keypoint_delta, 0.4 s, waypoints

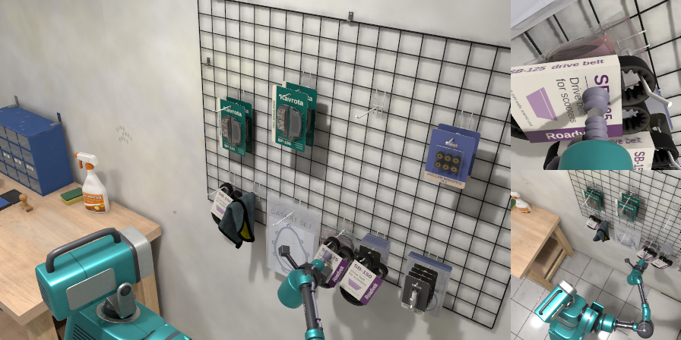R 204 850 1029, 57 7 82, 21 -97 -7, 0. Camera 2042, 0 49 87, 100 0 0

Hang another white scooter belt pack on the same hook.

R499494498
